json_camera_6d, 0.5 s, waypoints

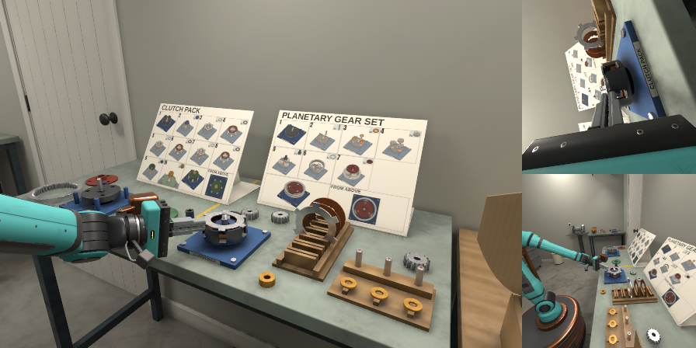R -138 112 722, 85 -2 53, -13 96 25, 3. Camera 406, -1 -95 -32
{"arm": {"position": [-0.138, 0.112, 0.722], "rotation": [0.513, 0.279, -0.812, -0.132, 0.960, 0.247], "gripper": 0.003}}

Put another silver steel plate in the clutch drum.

{"arm": {"position": [-0.138, 0.116, 0.723], "rotation": [0.510, 0.279, -0.814, -0.147, 0.960, 0.237], "gripper": 0.000}}
